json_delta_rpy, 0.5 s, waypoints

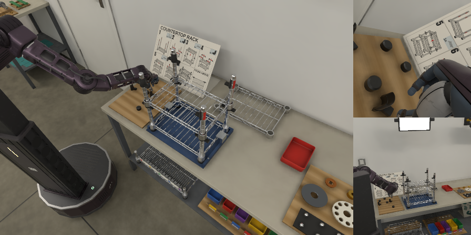R 361 -556 75, 2 -12 -99, 99 12 0, 14, tips 12 21 105, 13 58 105, 5 37 62, -8 34 55, -18 33 50. Base. Camera -516 -978 934, 61 21 -76, 25 -97 -6

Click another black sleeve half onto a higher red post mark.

{"arm": {"position": {"x": -0.8, "y": -0.4, "z": -51.9}, "rotation": {"roll": -0.2, "pitch": 0.1, "yaw": 0.5}, "thumb": {"thumb_x": 0.1, "thumb_y": -0.1, "thumb_z": 0.0}, "index": {"index_x": -0.1, "index_y": 0.5, "index_z": -0.1}, "middle": {"middle_x": -0.1, "middle_y": 0.3, "middle_z": -0.4}, "ring": {"ring_x": -0.1, "ring_y": 0.0, "ring_z": -0.5}, "little": {"little_x": 0.1, "little_y": 0.1, "little_z": -0.1}}, "base": {"forward": 0.0, "left": 0.1, "turn_left": 0.0}}
